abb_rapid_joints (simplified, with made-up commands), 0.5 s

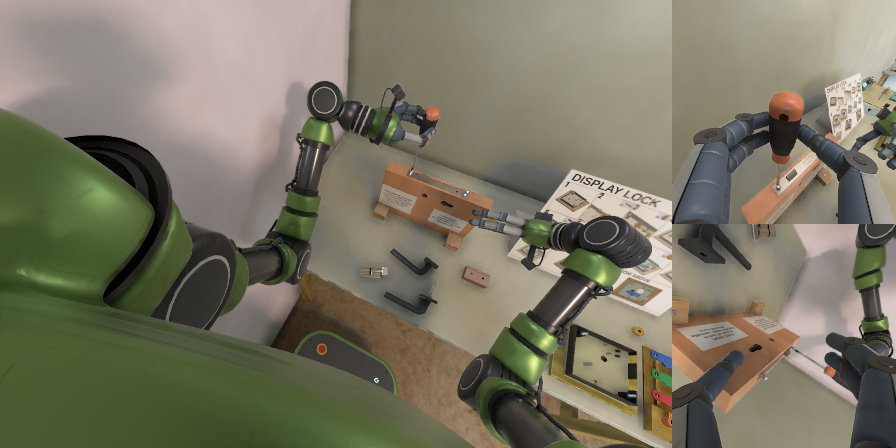R joints 12 13 111 32 -104 -104, 549 -137 231, 6 91 -41, -47 39 79, 90, tips 0 -54 145, 12 53 147, -12 53 146. L joints 7 20 112 81 -99 52, 635 78 376, 71 -65 -28, -67 -74 -1, 25, tips 0 21 144, 12 -21 146, -12 -21 146. Torso joints 637. Base. Camera 95 31 824, 42 22 -88, 46 -89 0
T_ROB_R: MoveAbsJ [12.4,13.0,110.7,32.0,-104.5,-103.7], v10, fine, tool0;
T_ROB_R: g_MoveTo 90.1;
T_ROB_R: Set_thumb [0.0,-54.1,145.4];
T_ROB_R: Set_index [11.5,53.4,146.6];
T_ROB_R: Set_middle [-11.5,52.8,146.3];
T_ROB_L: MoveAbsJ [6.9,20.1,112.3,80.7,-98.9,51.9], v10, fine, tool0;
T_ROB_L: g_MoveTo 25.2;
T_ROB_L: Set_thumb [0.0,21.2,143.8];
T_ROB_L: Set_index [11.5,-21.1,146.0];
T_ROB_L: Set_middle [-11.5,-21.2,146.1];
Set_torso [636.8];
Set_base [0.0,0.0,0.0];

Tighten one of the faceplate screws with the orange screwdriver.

T_ROB_R: MoveAbsJ [12.4,13.1,110.6,32.0,-104.4,-103.8], v10, fine, tool0;
T_ROB_R: g_MoveTo 89.5;
T_ROB_R: Set_thumb [0.0,-54.6,145.5];
T_ROB_R: Set_index [11.5,53.0,146.6];
T_ROB_R: Set_middle [-11.5,52.4,146.3];
T_ROB_L: MoveAbsJ [-16.3,8.1,130.7,21.7,-64.4,86.2], v500, fine, tool0;
T_ROB_L: g_MoveTo 10.6;
T_ROB_L: Set_thumb [0.0,-7.0,130.8];
T_ROB_L: Set_index [11.5,2.8,136.1];
T_ROB_L: Set_middle [-11.5,4.6,135.3];
Set_base [0.0,0.1,0.0];
